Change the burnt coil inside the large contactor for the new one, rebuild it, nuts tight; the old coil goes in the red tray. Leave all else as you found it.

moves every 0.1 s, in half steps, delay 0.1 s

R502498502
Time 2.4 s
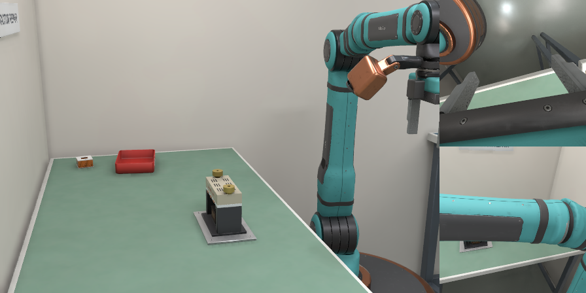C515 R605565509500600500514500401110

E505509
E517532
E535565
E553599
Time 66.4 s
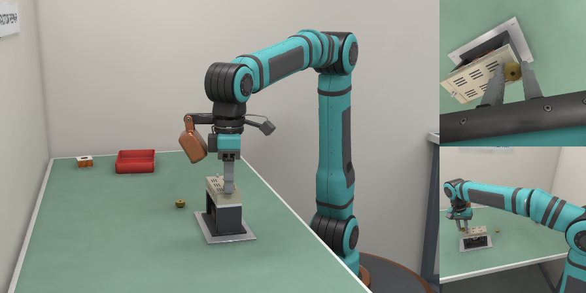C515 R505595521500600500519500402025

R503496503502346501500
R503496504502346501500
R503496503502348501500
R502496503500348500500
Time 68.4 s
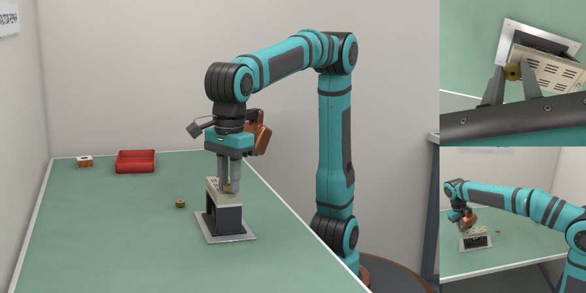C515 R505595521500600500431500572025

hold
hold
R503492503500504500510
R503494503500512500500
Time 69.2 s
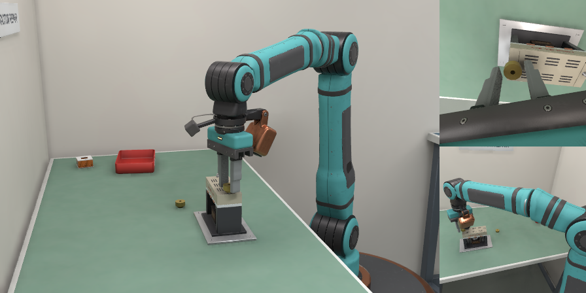C515 R505595521500600500462500592035

R501498503500636500500
R502498502500638500500
R502498502498640500500
R502498502498640500500
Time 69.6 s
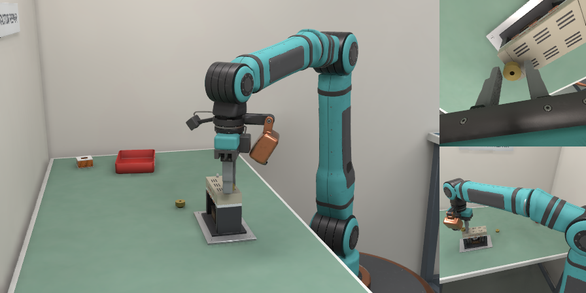C515 R505595521500600500535500594035

R501498502498640501500
R501496502500640500500
R501496501500640500500
R503496502500640500500
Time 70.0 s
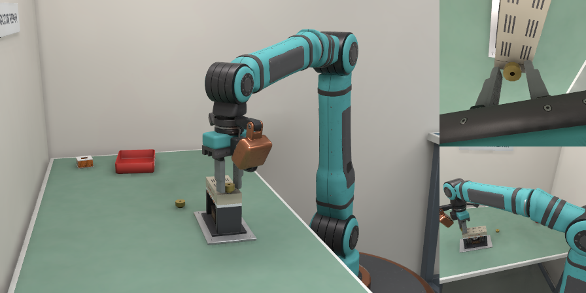C515 R505595521500600500591500542035

R503498503500638500500
R501498502498638500500
R502498502498638500500
R500496502498640500500
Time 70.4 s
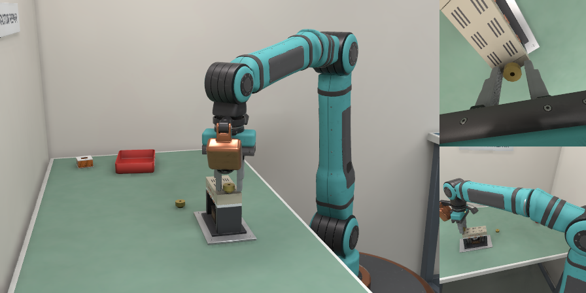C515 R505595521500600500595500468035

R501496502500640500500
R501496502500632500465
R503498503500598500500
R503498502502552501500
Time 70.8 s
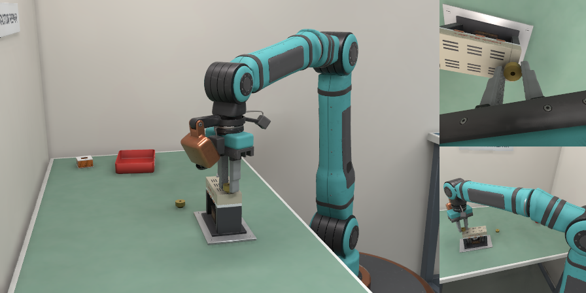C515 R505595521500600500550500413025

R502498504500484500500
R503498504500424500500
R503498504500384500500
R502498504502366501500
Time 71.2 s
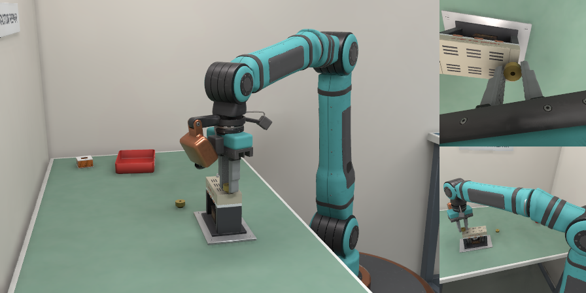C515 R505595521500600500569500427025

R503498503501360501500
R502498503501358502500
R504498503500358500500
R503498503500358500500
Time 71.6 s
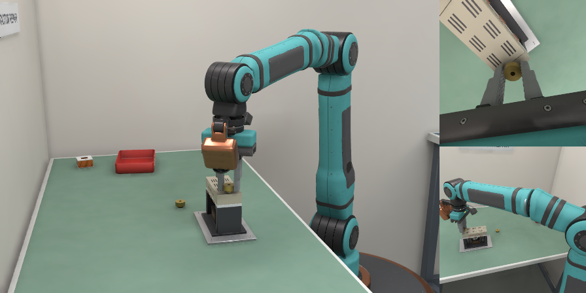C515 R505595521500600500600500495025

R502498502500358500500
R502498502500358500500
R503498503500358500500
R503498502500358500500
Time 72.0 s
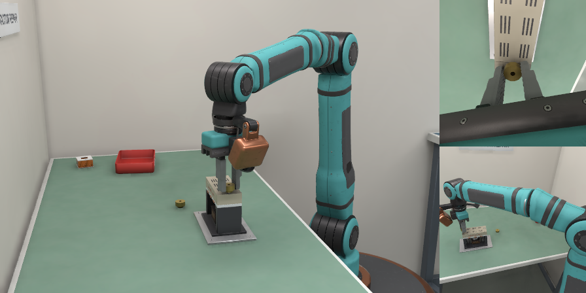C515 R505595521500600500575500566025

R503496503500358500500
R502496503500358500500
R504494503500358500500
R503494503500358500500
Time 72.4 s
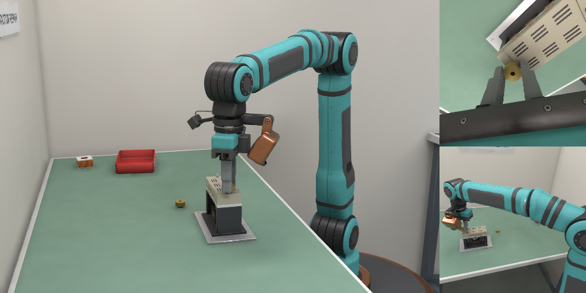C515 R505595521500600500507500600025

R504492504500358502500
R504492502500364502500
R503492503500400500500
hold
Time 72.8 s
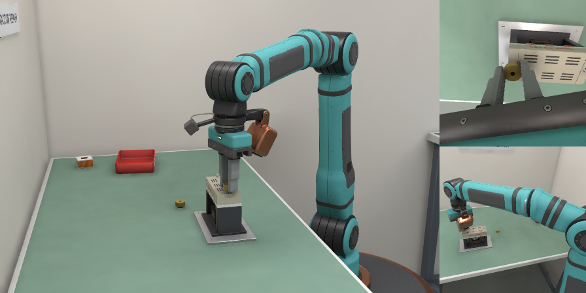C515 R505595521500600500439500579025

hold
R503496503500492500500
hold
hold
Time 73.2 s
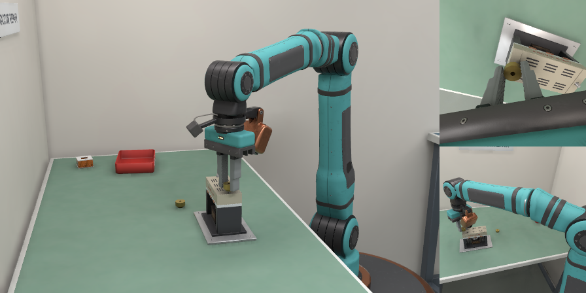C515 R505594521500600500431500573025

hold
R501478501500502500500
R500460497500508500500
R485452475500540500500
R470458447500576500500
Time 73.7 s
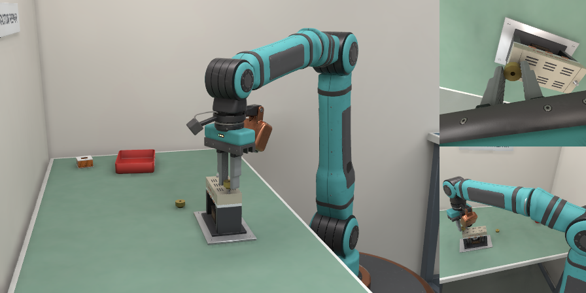C515 R505591521500600500433500574025

R454472422500610500500
R448488408500630500500
R448514411498640499500
R452542418498644501500
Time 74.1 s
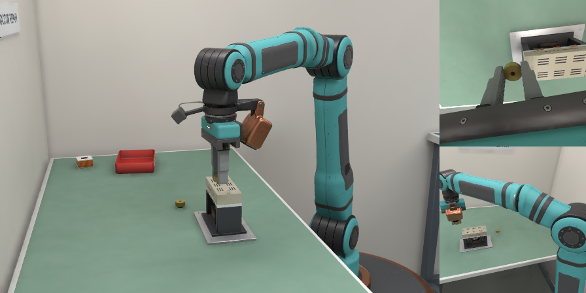C515 R498587508500600501485499599025

R461572434498646502500
R472594450498646500500
R481608466498646501500
R490616480498646501500
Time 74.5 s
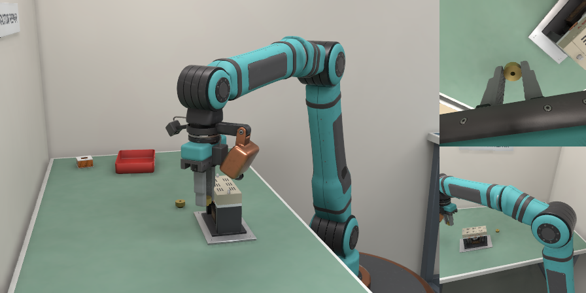C515 R491599497500600501561499579025

R496610490499622501500
R500598497499586502500
R500576500497548501500
R501554503
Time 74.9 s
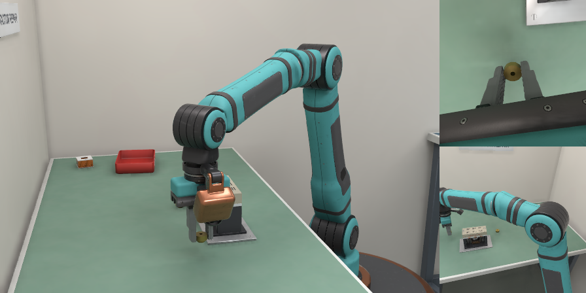C515 R490616495500600500596500528025

R501532502
R501514502500504500500
hold
hold
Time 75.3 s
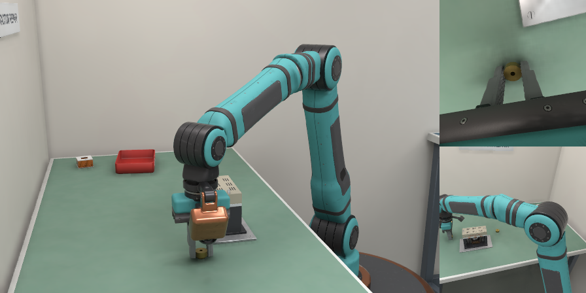C515 R490622495500600500598500522025

hold
R502500500500498500516
hold
hold
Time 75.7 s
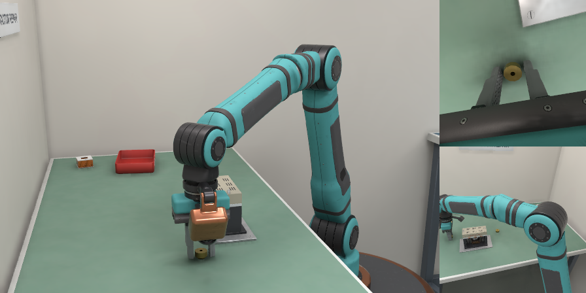C515 R490623495500600500598500522041

hold
hold
R502496502
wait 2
R502474502
R502448502
R503412507
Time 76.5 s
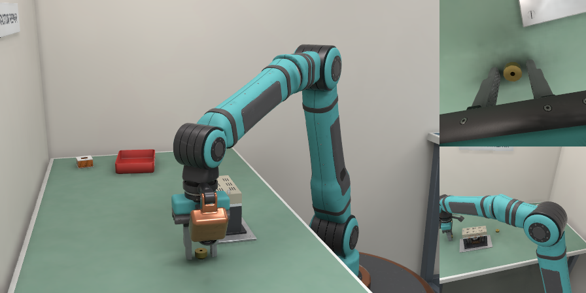C515 R490621495500600500598500522041

R504388509
R506372518
R508368526
R515374544
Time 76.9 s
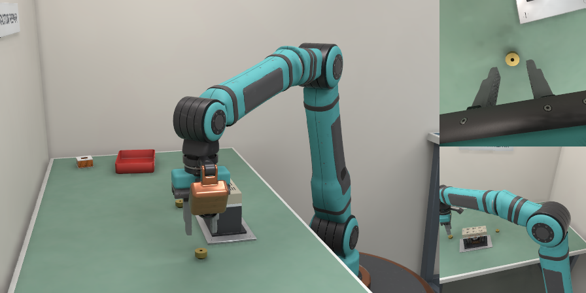C515 R490604497500600500598500522041

R519386562
R528412586
R532440606500502500540
R536466621500502500540
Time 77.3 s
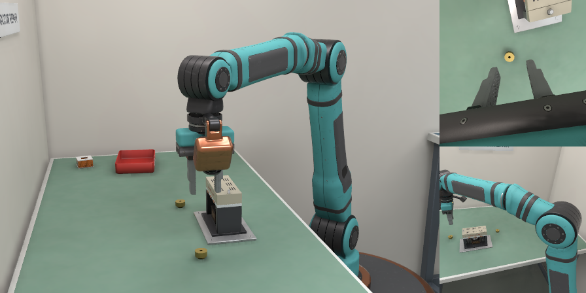C515 R493587507500600500598500522043

R539486628500500500540
R540502627500500500535
R537516621
R528532588
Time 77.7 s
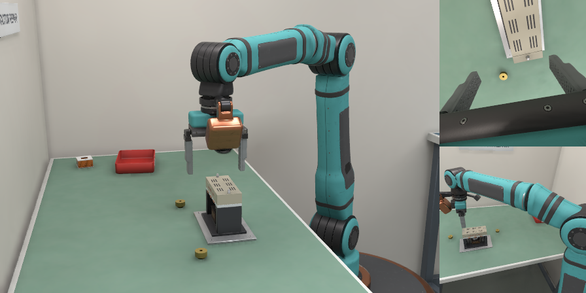C515 R499585526500600499598500522110

R517544553
R507536524
hold
R503506505
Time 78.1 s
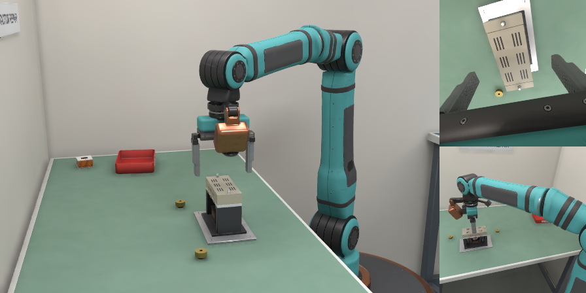C515 R502592535500600500598500522110

hold
hold
hold
R502514502500500500466
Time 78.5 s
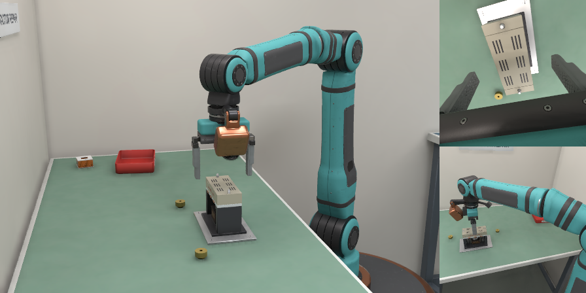C515 R502592535500600500598500522110

R500530502
R500548502
R500552500
R502548502
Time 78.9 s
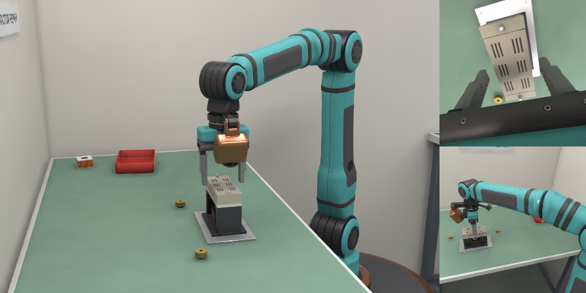C515 R502599535500600500598500521076

R502538502
R503524503
hold
hold
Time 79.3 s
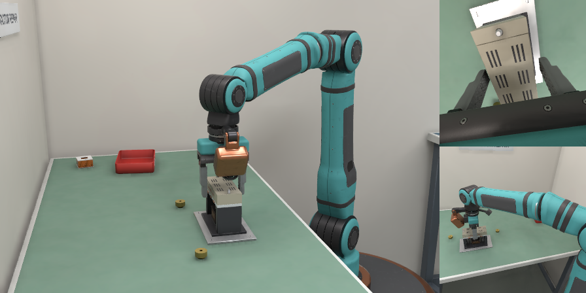C515 R502604535500600500598500522076

hold
R502498502500500500460
R502498502500500500460
R502498502500500500460
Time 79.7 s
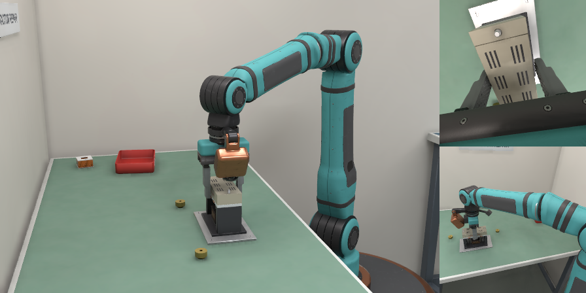C515 R502604535500600500598500522056

R502498502500500500490
R502498502500500500490
R502498502500500500490
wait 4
R502480502
R502462502
R502444500
R502436502
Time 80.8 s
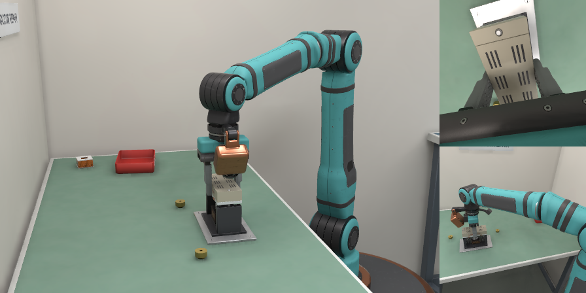C515 R502600535500600500598500522056

R500432502
R494432501
R468440495
R436452486
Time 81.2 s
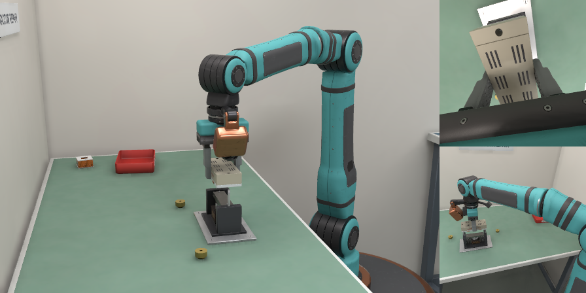C515 R500590535500600500598500522056

R402470479
R384488477
R382518476
R392546480
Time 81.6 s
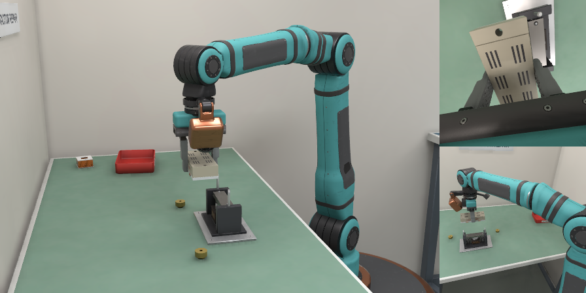C515 R484588531501600500598499521056

R416580484
R437604488
R460620493
R476622497
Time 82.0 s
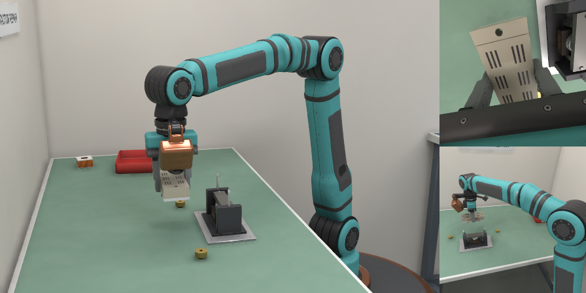C515 R472603528501600500598499522056

R490610500
R496590501
R500564502
R502542502
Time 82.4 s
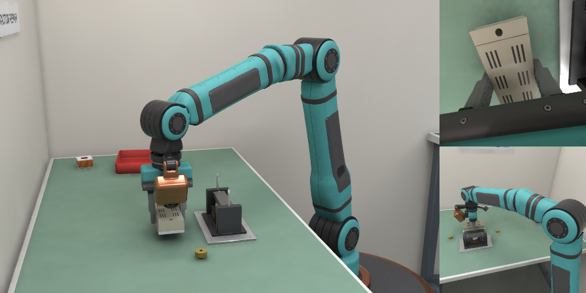C515 R470619528500600500598500522056

R502522502
hold
hold
hold
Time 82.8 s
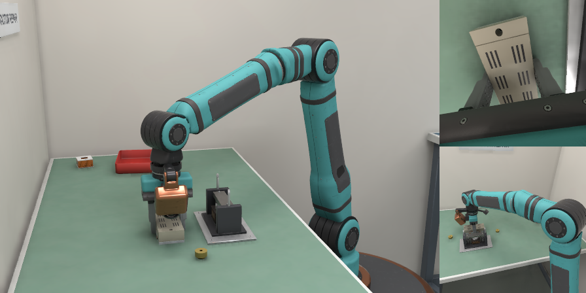C515 R470623528500600500598500522056

R502498502500500500515
hold
hold
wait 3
R502476500
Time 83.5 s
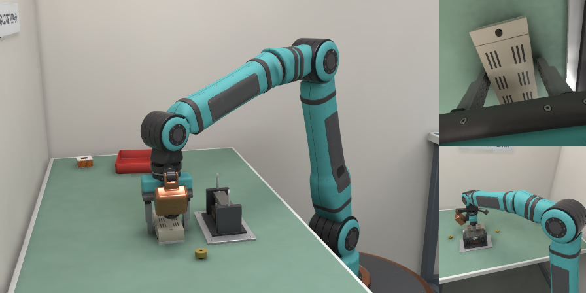C515 R470623528500600500598500522071

R502452500
R503420503
R507400504
R517386506
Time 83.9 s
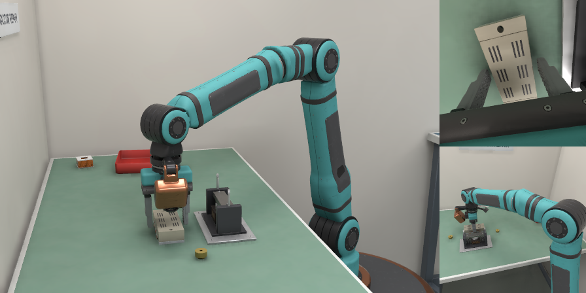C515 R470615528500600500598500522071

R531380509
R556390514
R580406519500500500477
R603438525
